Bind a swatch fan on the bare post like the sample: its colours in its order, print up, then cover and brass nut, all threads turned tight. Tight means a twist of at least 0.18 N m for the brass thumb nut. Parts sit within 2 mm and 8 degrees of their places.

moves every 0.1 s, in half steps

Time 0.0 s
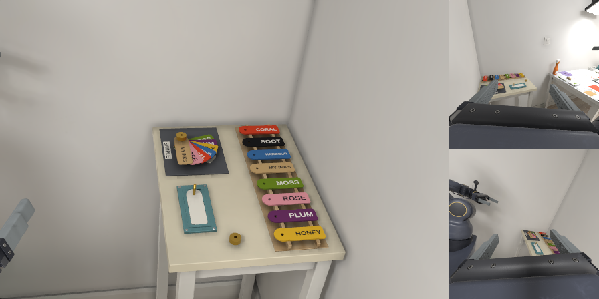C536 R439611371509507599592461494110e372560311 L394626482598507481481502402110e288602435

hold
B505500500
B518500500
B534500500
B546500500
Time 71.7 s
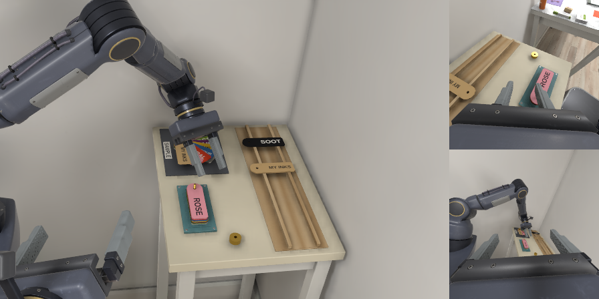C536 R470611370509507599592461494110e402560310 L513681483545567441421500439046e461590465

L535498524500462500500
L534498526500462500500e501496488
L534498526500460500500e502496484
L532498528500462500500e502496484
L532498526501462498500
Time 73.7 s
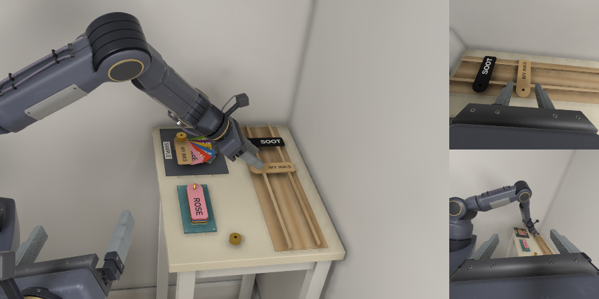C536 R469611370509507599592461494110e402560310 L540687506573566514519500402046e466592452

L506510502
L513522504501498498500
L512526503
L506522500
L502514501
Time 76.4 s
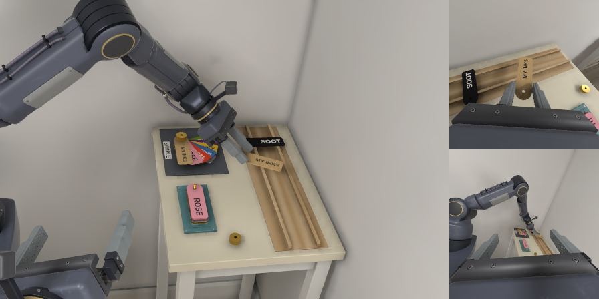C536 R470611370509507599592461494110e402560310 L532678497573566480473501404035e460586459

L466500472500536500500e501506517
L465498471500538500500e502508515
L464498473500538500500e502508515
L464498473498536499500e500508515
L464498473498536499500e502508513
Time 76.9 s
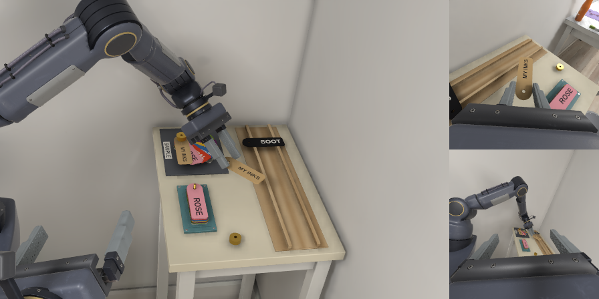C536 R469612370509507599592461494110e402560310 L522679489560566455439500420035e459587463

L464498473500538500500
L464498473500538500500
L462500474500536500500
L462500474500536500500
L462502474500536500500
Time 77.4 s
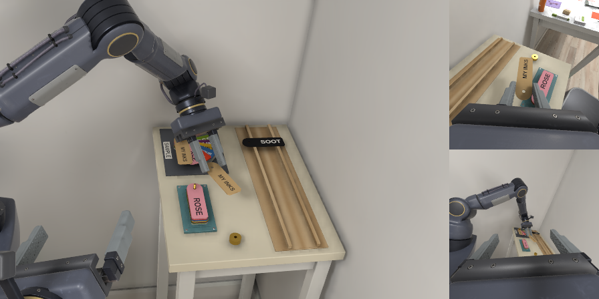C536 R469611370509507599592461494110e402560309 L512679482541566437416501446035e460589466

L463504475500538500500
L463508475500538500500
L467512478500536500500e515520498
L473516484500532500500e517526499
L480520490500526500500
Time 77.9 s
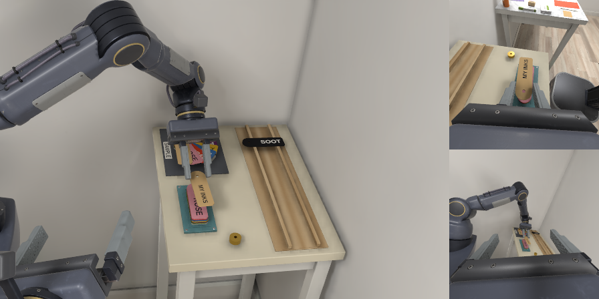C536 R470612370509507599592461494110e402560310 L504682477519566427403501476035e462593466

L489518495500516500500
L494514498
L498508499
L498506499
hold
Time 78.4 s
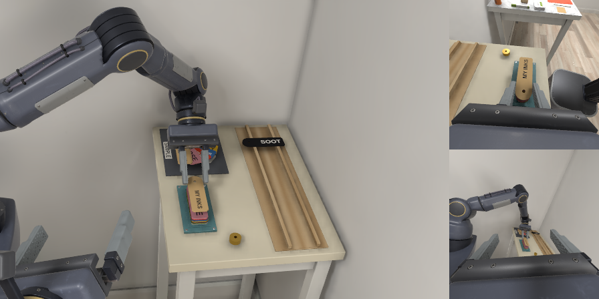C536 R469611370509507599592461494110e402560310 L503686477515566426402500480035e464597467

hold
hold
L501498498
L501500498
L501504498
L498506499
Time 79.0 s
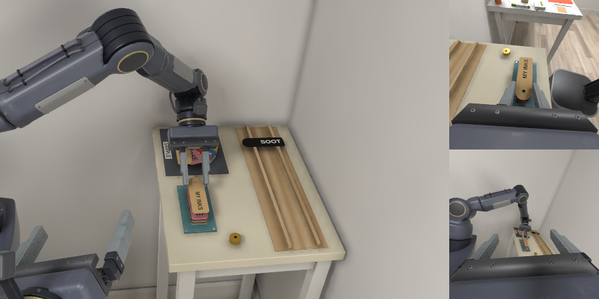C536 R469611370509507599592461494110e402560310 L503686477515566426402500480035e464597467

L498506499
L498508499
L498508499
L498508499
L498506499
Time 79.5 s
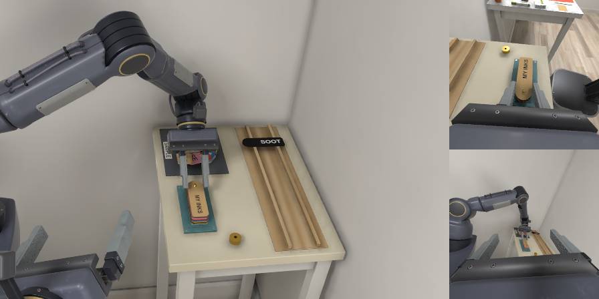C536 R470611370509507599592461494110e402560310 L503689476515566426402500480035e465598468

L498508499
hold
L498498499
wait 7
L498496501
hold
